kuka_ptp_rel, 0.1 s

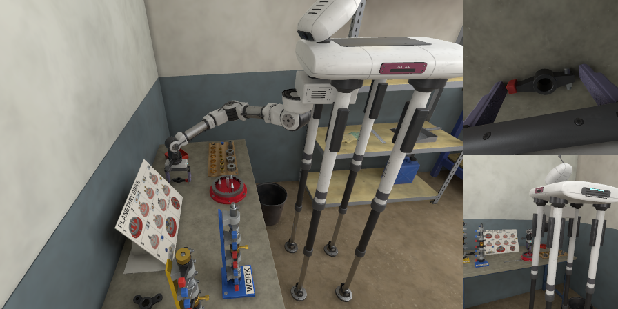R joints 41 82 -104 78 -95 74 -54, 823 -14 15, 0 0 -100, 100 6 0, 104. Torso joints 654. Base. Camera 434 1014 845, 8 -84 -54, -100 -7 -3

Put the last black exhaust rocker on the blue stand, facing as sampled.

GRIP(76.8)
